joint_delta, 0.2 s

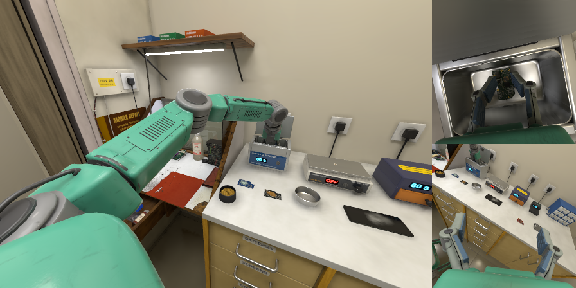R joints 163 -18 -52 133 90 -92 40, 413 -330 423, 68 62 -40, 71 -69 15, 116. L joints 109 30 58 55 -83 -65 49, 749 411 206, 37 18 -91, 43 -90 -1, 29. Torso joints 262. Base. Head 49 25. Camera 105 71 539, 59 69 -42, 76 -66 0

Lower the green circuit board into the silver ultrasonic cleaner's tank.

L494502494507498512508499 B500500500
